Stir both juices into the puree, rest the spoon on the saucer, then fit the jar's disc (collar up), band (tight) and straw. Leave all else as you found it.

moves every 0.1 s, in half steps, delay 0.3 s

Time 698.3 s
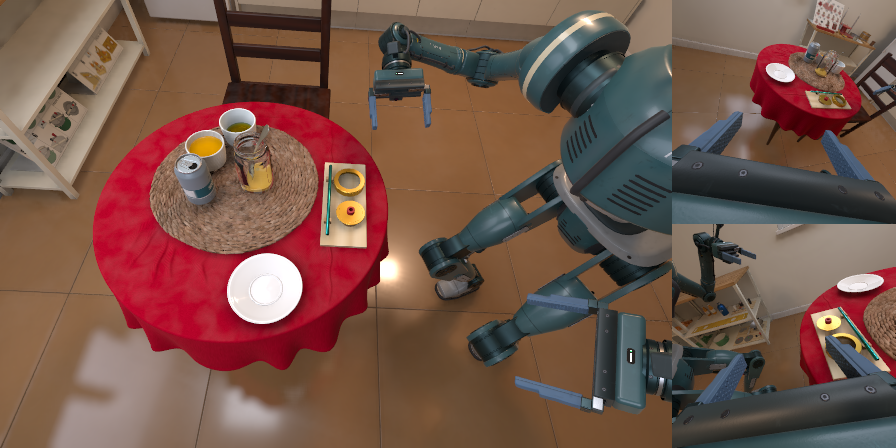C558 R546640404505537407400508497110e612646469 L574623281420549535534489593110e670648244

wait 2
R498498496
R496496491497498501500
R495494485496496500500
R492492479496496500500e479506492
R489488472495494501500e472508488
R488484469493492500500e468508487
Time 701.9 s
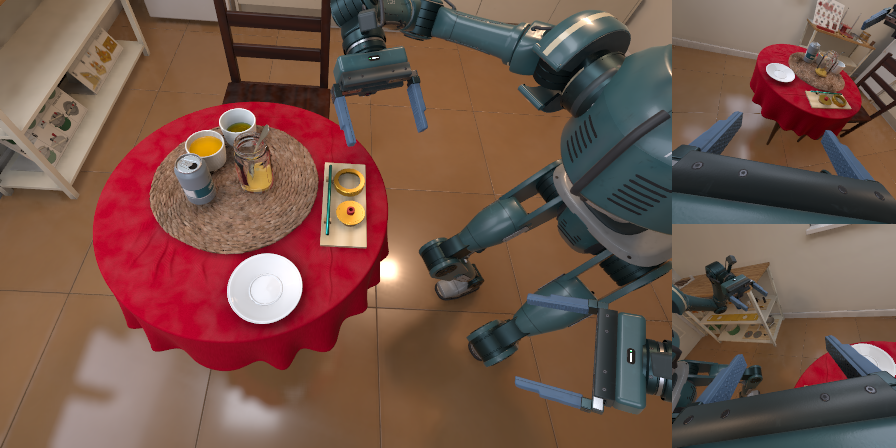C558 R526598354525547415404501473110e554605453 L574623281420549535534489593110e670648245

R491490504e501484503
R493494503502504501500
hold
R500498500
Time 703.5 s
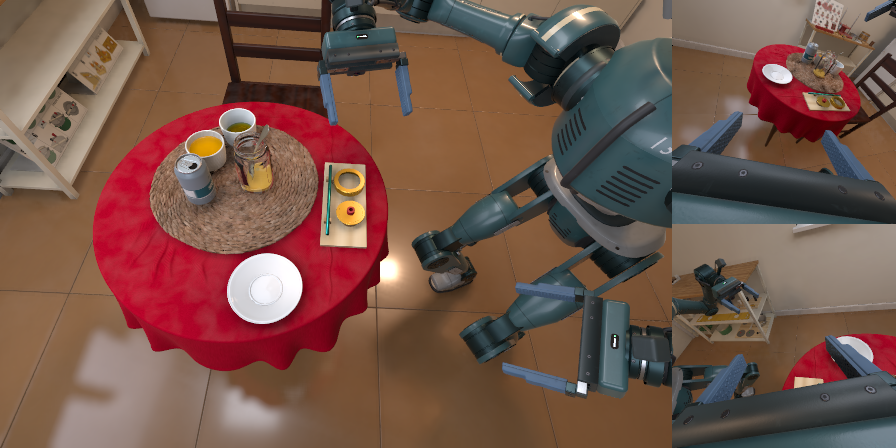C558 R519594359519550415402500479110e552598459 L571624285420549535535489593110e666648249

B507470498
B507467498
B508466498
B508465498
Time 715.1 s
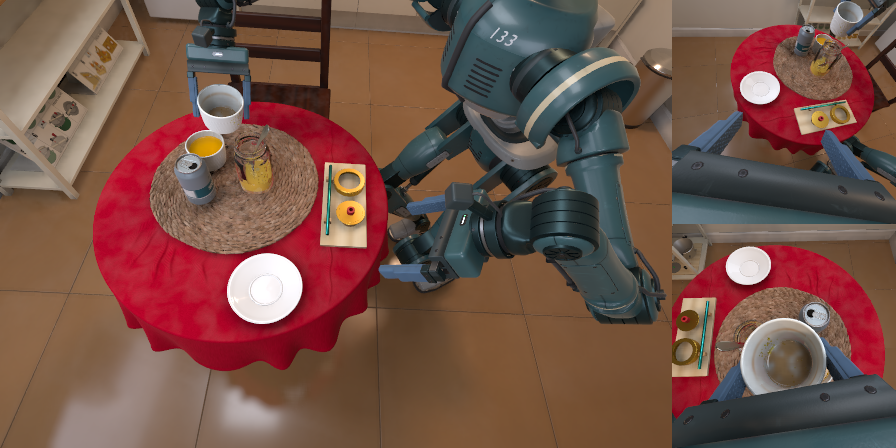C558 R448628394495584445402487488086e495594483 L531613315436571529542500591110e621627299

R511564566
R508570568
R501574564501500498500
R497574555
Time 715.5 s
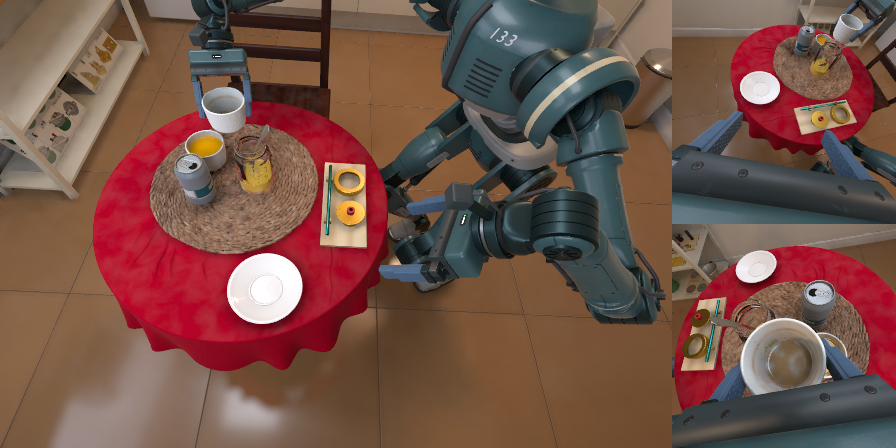C558 R448638404506576436401499489086e496603491 L531613315436571529542500591110e621627299

R495560535
R497544517
R499522506
hold
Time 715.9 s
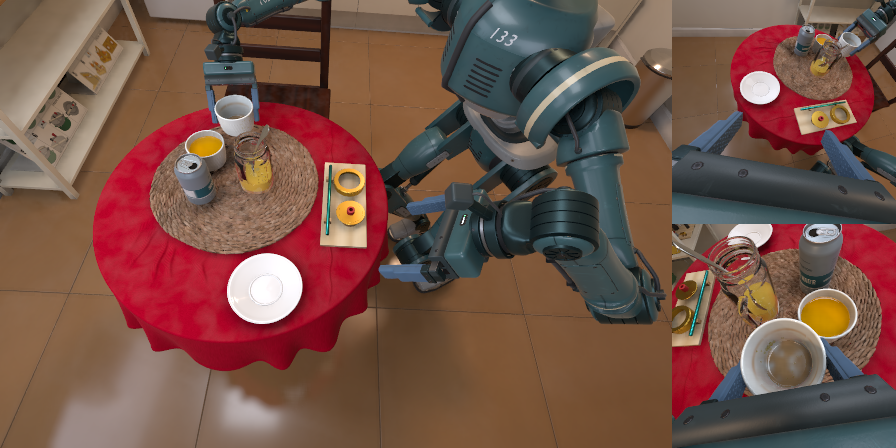C558 R448652416507577436401500489086e500610502 L531613315436571529542500591110e621627299

hold
hold
R502506501
R501514503
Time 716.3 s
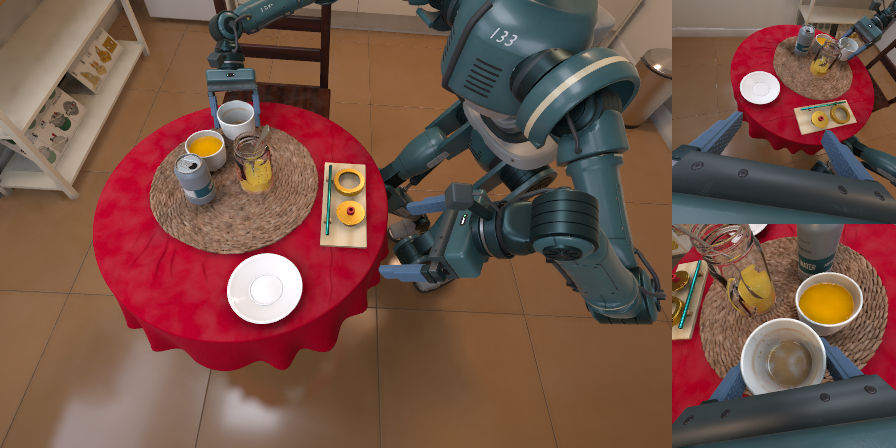C558 R448658418507577436401500489086e500613503 L531614315436571529542500591110e621627299

R501522503
R502524501498498499500
R502518501
R500512500500500500518
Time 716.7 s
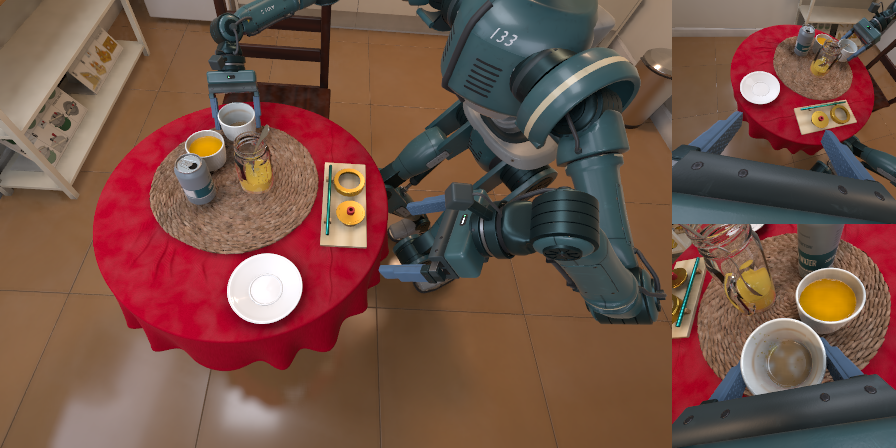C558 R448660419507577436401500489086e501613503 L531614315436571529542500591110e621627299

R500506500 L500500500
R500502500
R500502500
hold
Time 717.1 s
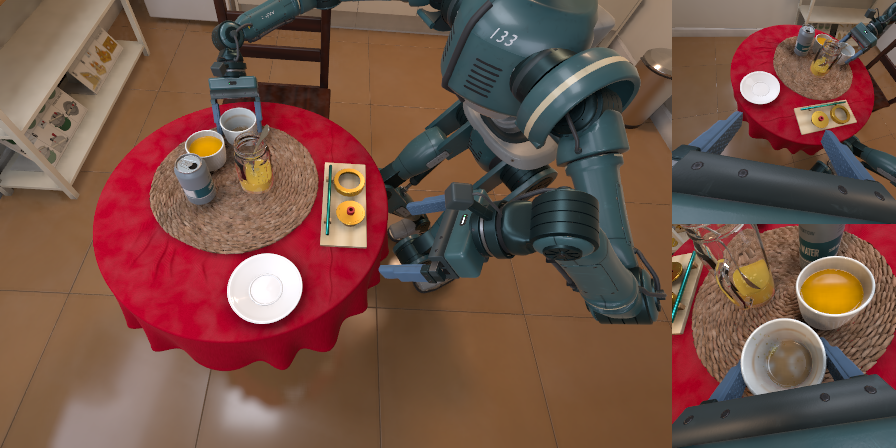C558 R448664419508576436401500488091e501615502 L531614315436571529542500591110e621627299

hold
hold
hold
hold
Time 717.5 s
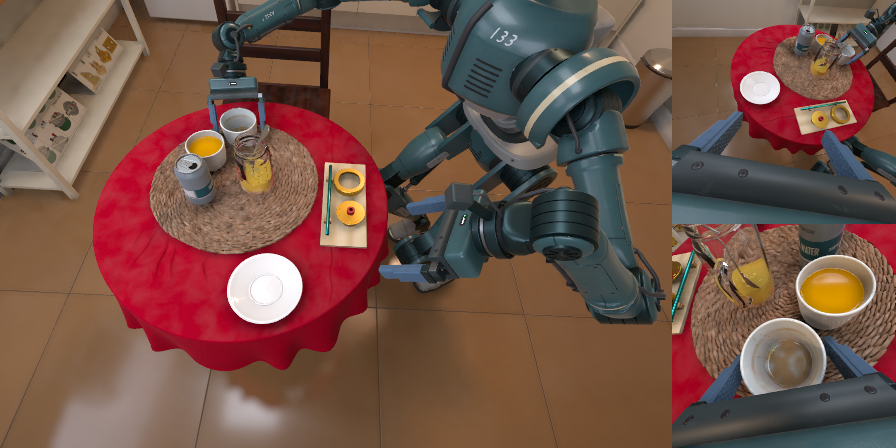C558 R448665419508577436401500488104e501616502 L530614315436571529542500591110e621627299

hold
R500486504
R498468511501502498500e498478511
R497442517
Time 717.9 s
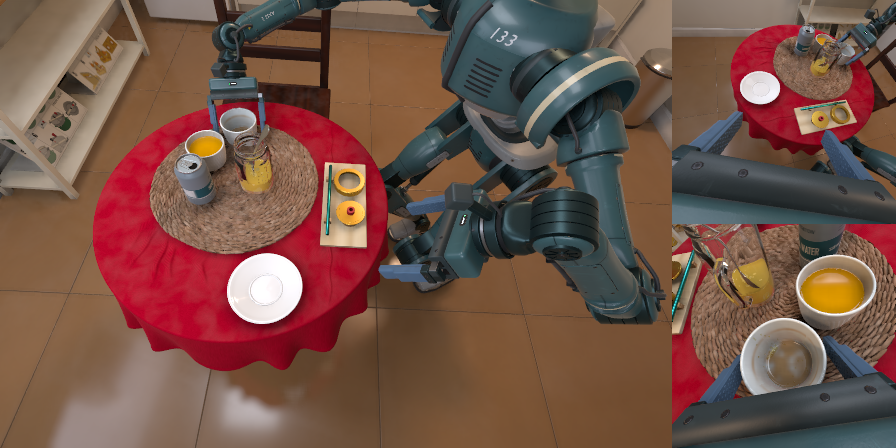C558 R448665419508577436401500488104e501616502 L531614315436571529542500591110e621627299

R492424514500502500500
R475428475501512498500
R455448435505526496500
R440470419508532498500
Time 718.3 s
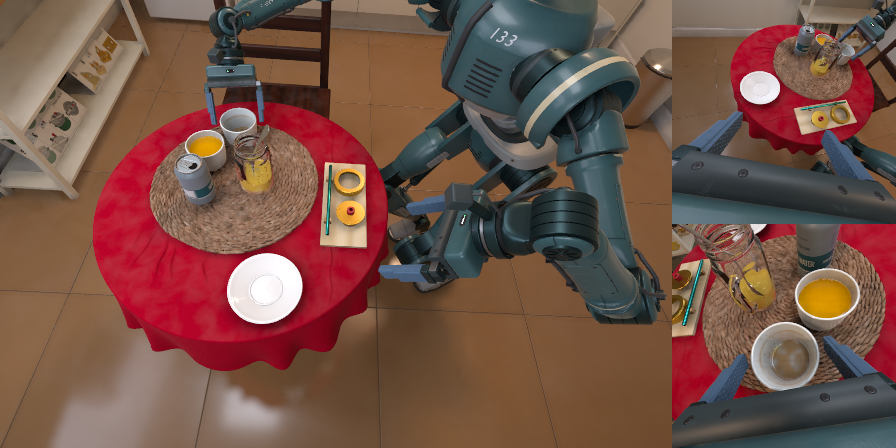C558 R448657421508577436401501489104e501612505 L530614315436571529542500591110e621627299

R435486430512530503500
R450502455512522503500
R470514477508514502500
R486514492
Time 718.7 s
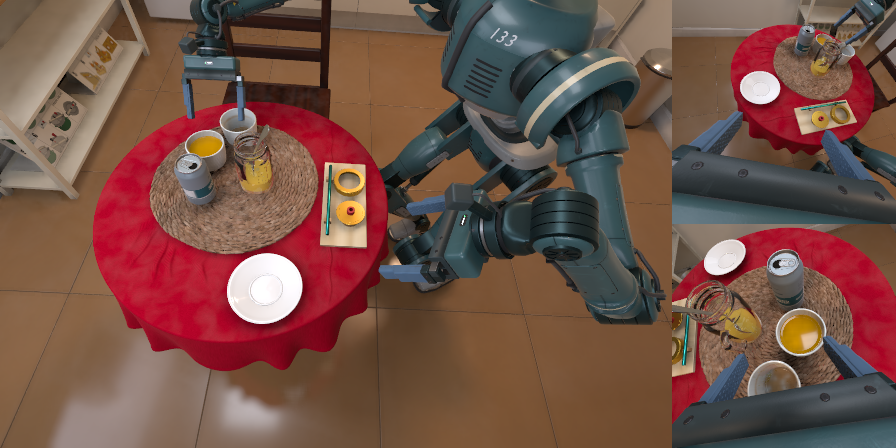C558 R437645409497579439400502508104e497605493 L531614315436571529542500591110e621627299

hold
hold
hold
hold
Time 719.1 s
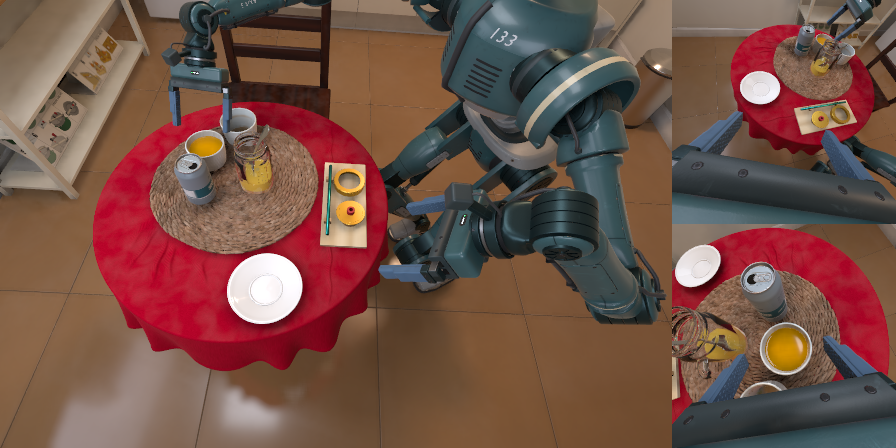C558 R432646404491582444401501516104e495603482 L530614315436571529542500591110e621626299

hold
hold
R499512497
R501524494
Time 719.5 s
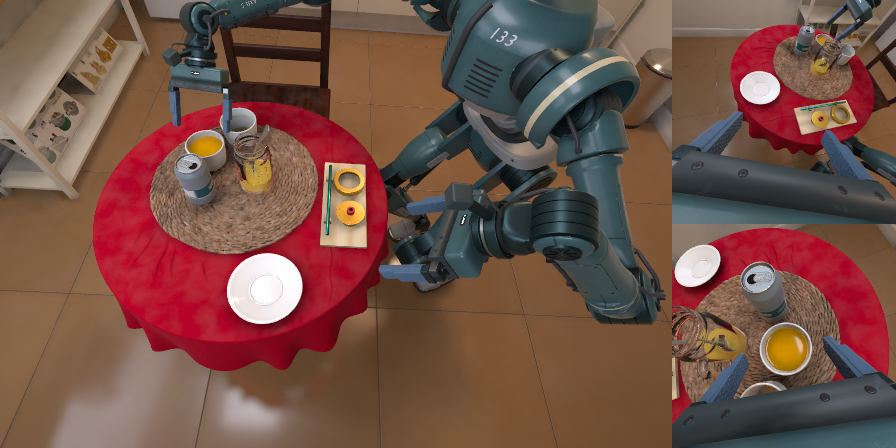C558 R432647404491582443401500516104e495603482 L531614315436571529542500591110e621627299

R501544487
R499558483
R499560483
R498548485
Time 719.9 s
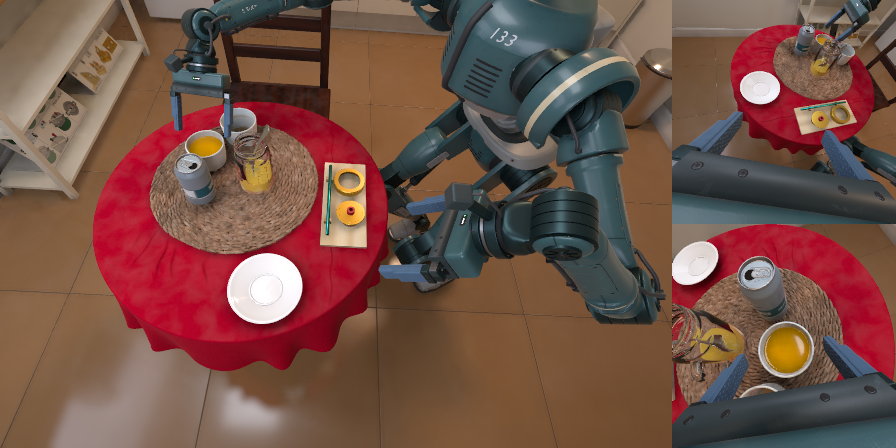C558 R432650403491582443401500516104e495605481 L530614315436571529542500591110e621627299

R497534489
R500524493
R500512496
hold
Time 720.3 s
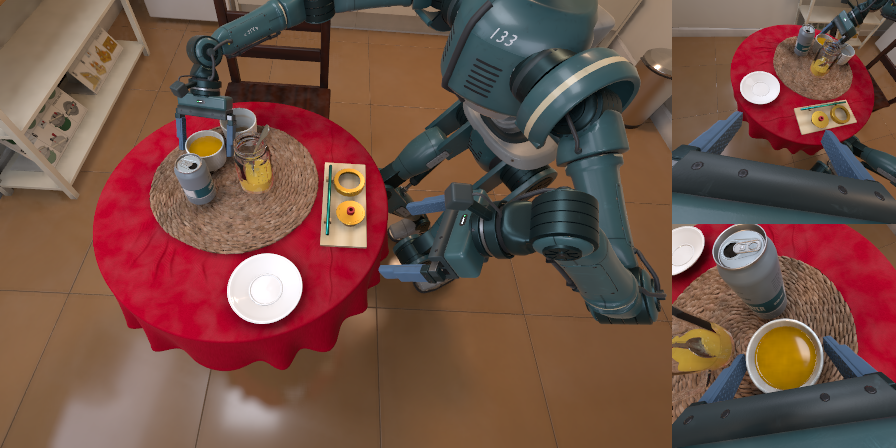C558 R431662399491582444401500516104e496610476 L530614315436571529542500591110e621627299

hold
R499500502500500500470
hold
hold
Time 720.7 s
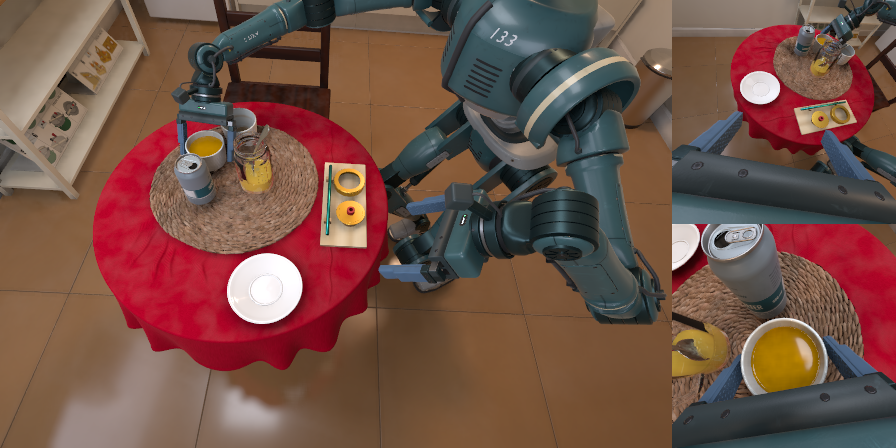C558 R431665399491582444401500516104e496612474 L531614315436571529542500591110e621627299

hold
hold
hold
hold
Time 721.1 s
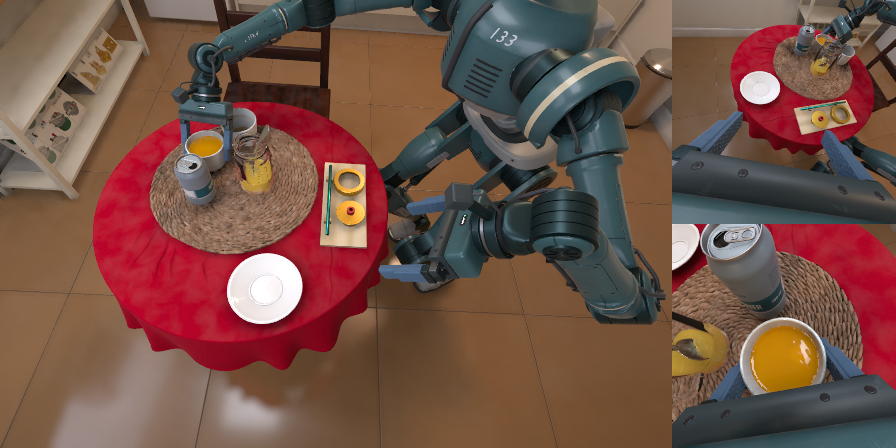C558 R431665399491582444401500516087e496612474 L530614315436571529542500591110e621627299

hold
hold
hold
R500484500
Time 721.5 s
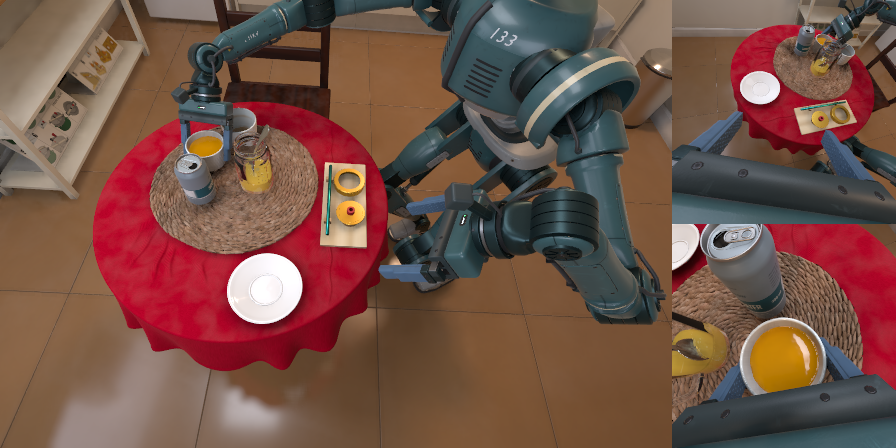C558 R431665399491582444401500516086e496612474 L530614315436571529542500591110e621627299

R501468498
R504446498499498502500
R510434499499494502500
R523428497500486500500
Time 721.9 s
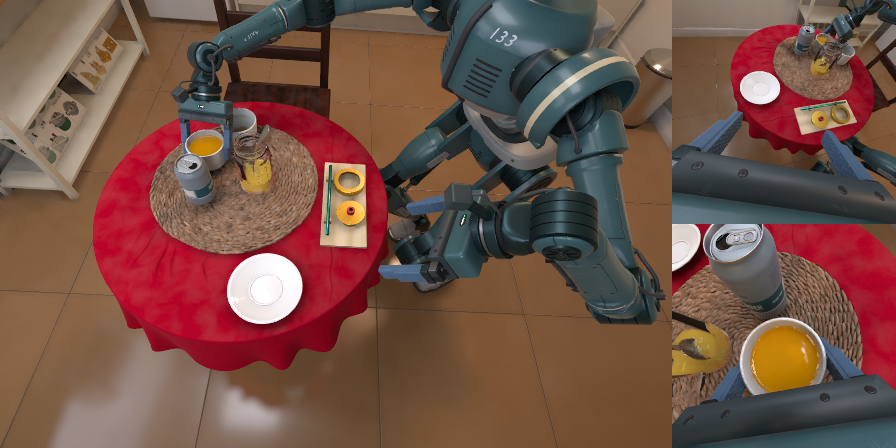C558 R431663399491582444401500516086e496611474 L530614315436571529542500591110e621627299

R536430494500480500500
R545430492500478500500
R545430495500478500500
R540432496500480500500
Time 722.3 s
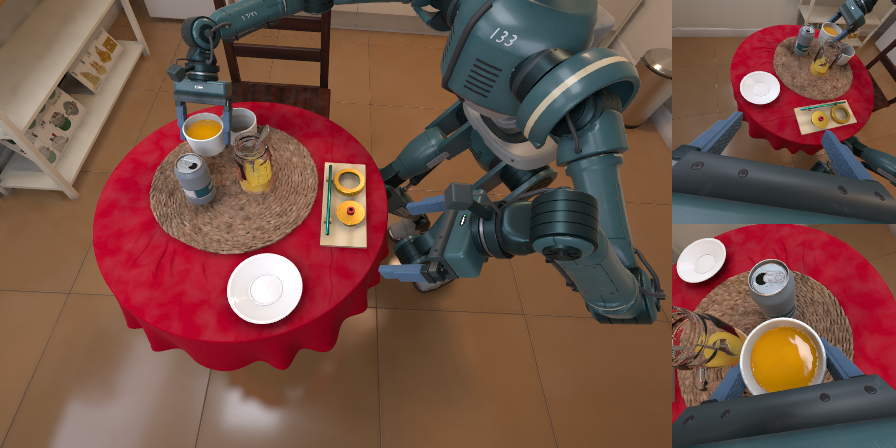C558 R435649398495582443400500509086e495605477 L530614315436571529542500591110e621627299

R535436496499482502500
R529454492503490507500
R523474489511496513500
R519482488519500523500e499460497
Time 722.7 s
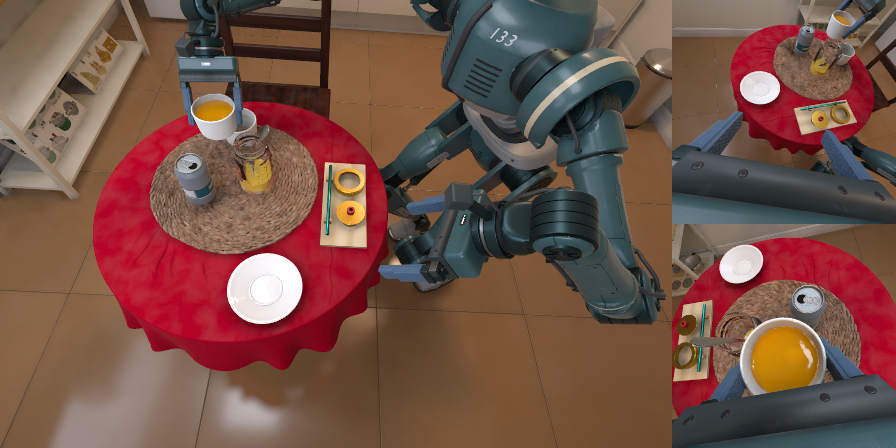C558 R444634397503582443400499493086e495599480 L530614315436571529542500591110e621627299

R513486489527500533500
R508494495537500546500
R503504499545500556500
R495508504550500564500
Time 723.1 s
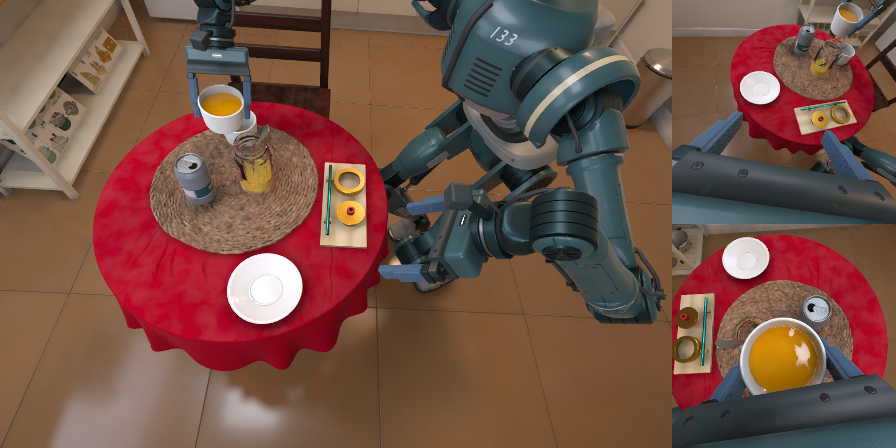C558 R449629394496587450401490490086e495593481 L530614315436571529542500591110e621626299

R493508507554500566500
R497498505547500557500
R503488499536500548500
R508482495534500544500
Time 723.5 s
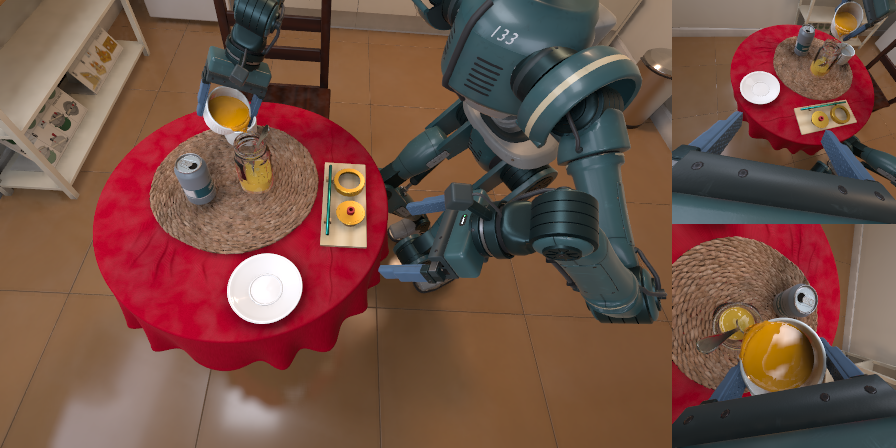C558 R449629394453587486416451478086e496582475 L530614315436571529542500591110e621626299

R509480494535500542500
R511482490533500541500
R513482489532500540500
R516484489533500541500
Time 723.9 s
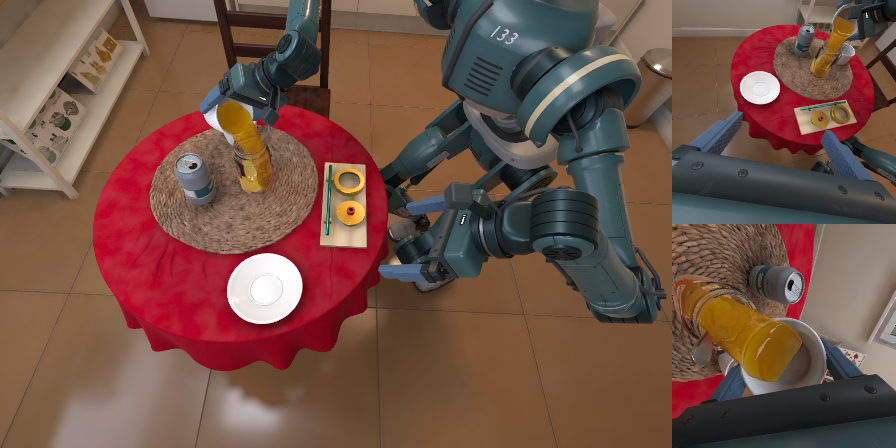C558 R450627394424565509438433460086e499576463 L530614315436571529542500591110e621626299

R517486487533500539500
R515490488527500533500
R512492491519500526500
R508496495512500515500
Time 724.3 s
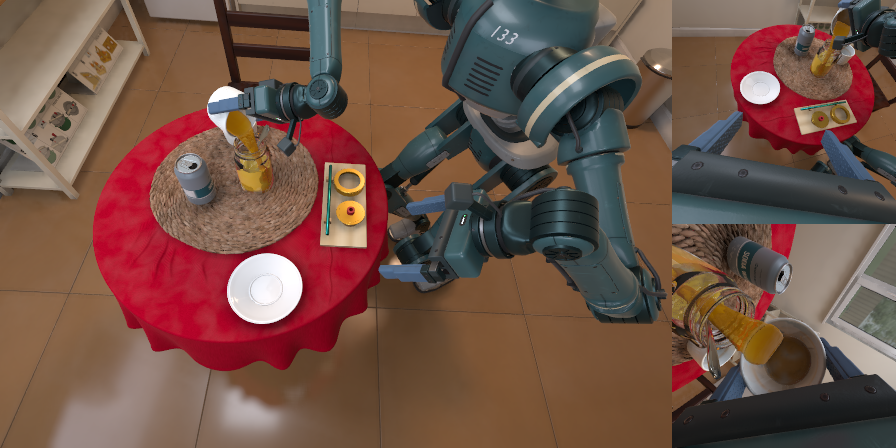C558 R452623391410538521457429444086e504574449 L530614315436571529542500591110e621626299

hold
hold
R499500502498502499500
R495502504492500490500
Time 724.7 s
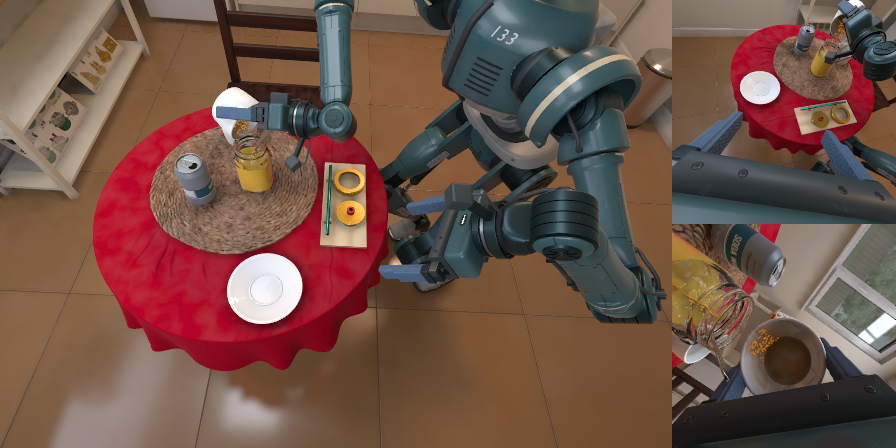C558 R455621389405516525471432433086e508575440 L531614315436571529542500591110e621626299

R490506508483500478500
R485510512475500468500
R483514513468500460500
R483516513465500458500
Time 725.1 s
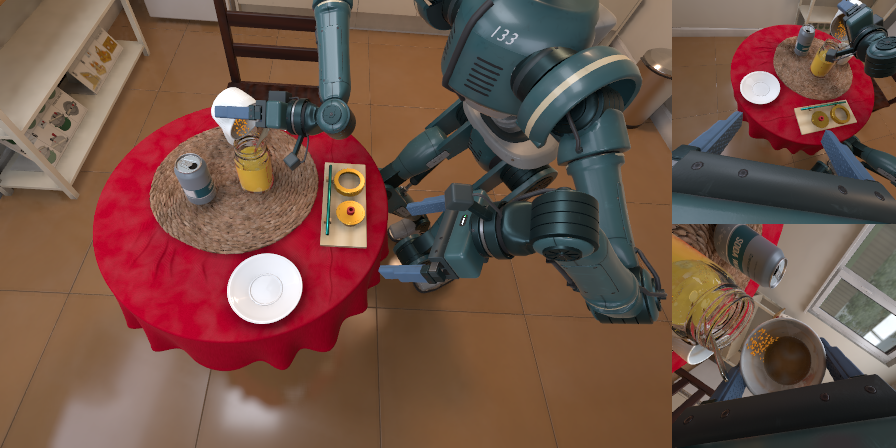C558 R454622390406522525467431436086e507575441 L530614315436571529542500591110e621626299

R485516512465500458500
R489518510466500456500
R491518506464500455500
R492516505463500456500
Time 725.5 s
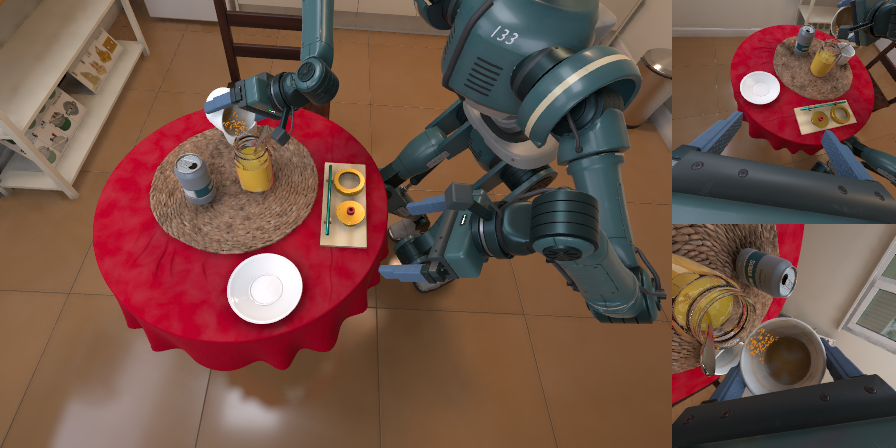C558 R450625393417554515446430454086e502574454 L530614315436571529542500591110e621626299

R496512502465500458500
R501502498465500458500
R505494496465500458500
R508488495466500456500
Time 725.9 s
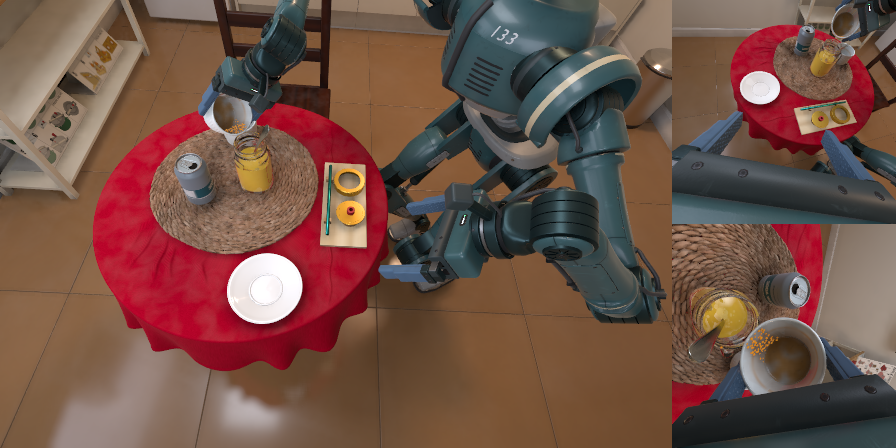C558 R449629394441581496423442472086e498578468 L530614315436571529542500591110e621626299

R508488495466500456500
R502494497465500458500
R495500501465500458500
R488506509467500459500
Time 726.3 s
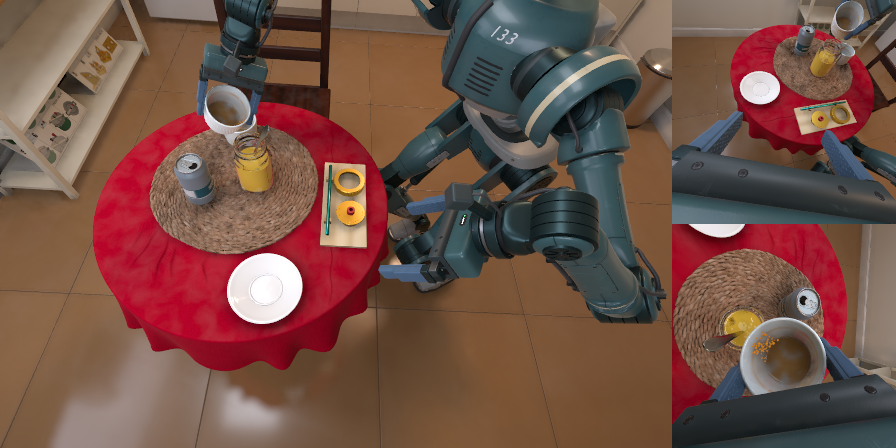C558 R449628394466591475409462483086e496584477 L530614315436571529542500591110e621626299

R484514511469500462500
R476532513480504476500
R467552512492510490500
R457566509498518499500
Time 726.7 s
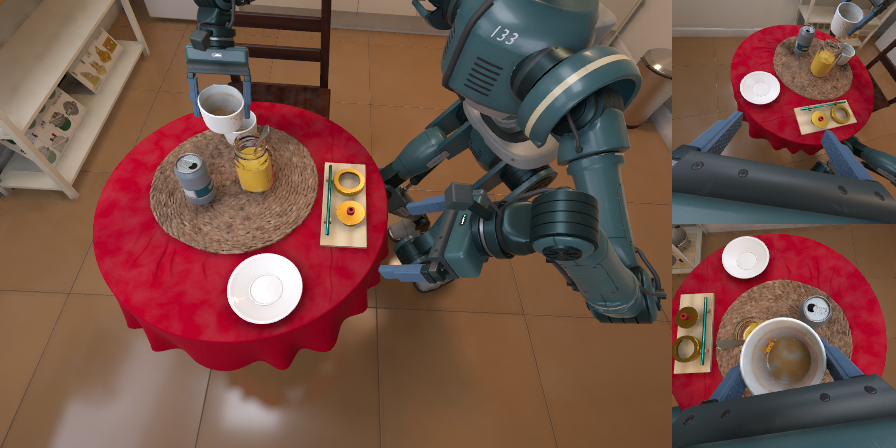C558 R448629395499586448401493490086e495592481 L530614315436571529542500591110e621626299

R449578506502526501500
R449582506500526500500
R454578507500524500500
R468560506502518501500
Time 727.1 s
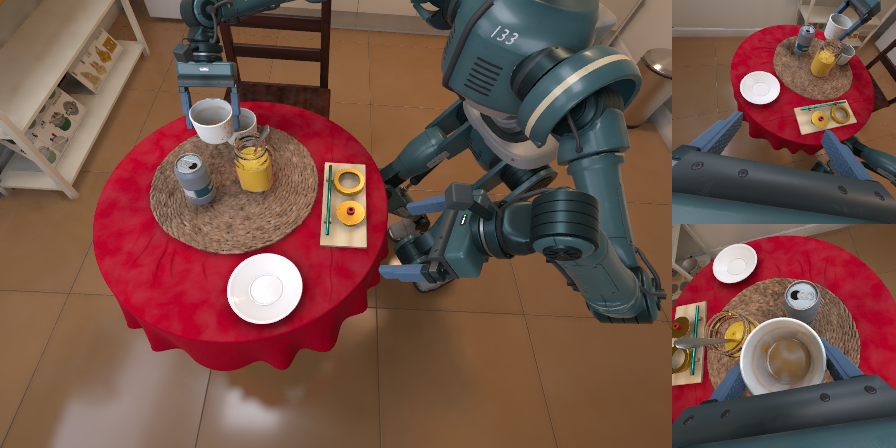C558 R440641397500582443400500500086e495600480 L531614315436571529542500591110e621626299

R487540502
R496520500500502500500
R498506499500502500500
hold
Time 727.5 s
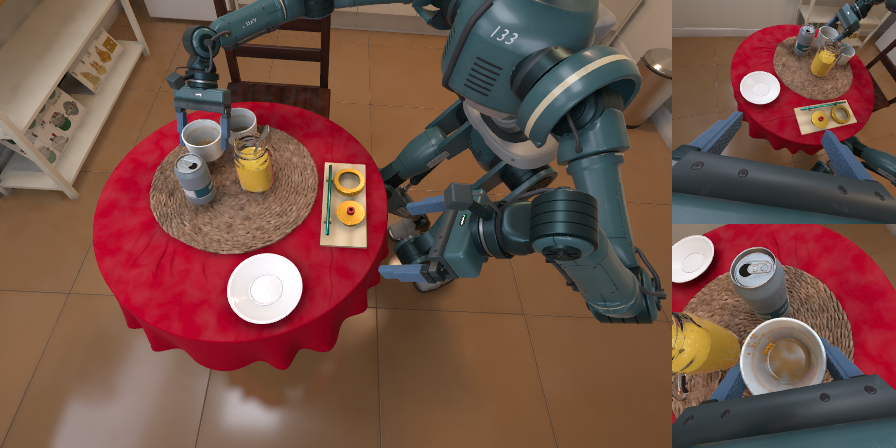C558 R432657399491582444401500515086e495607476 L530614315436571529542500591110e621626299

hold
hold
hold
hold
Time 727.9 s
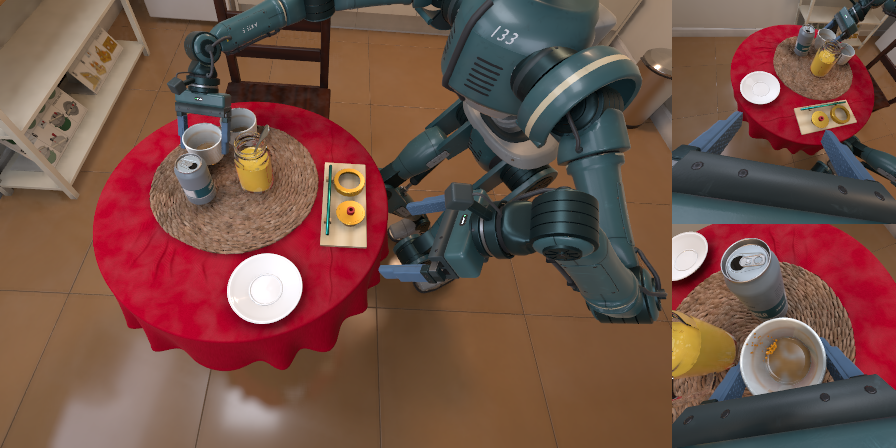C558 R431659399491582444401500516086e496609475 L531614315436571529542500591110e621626299

hold
hold
hold
hold
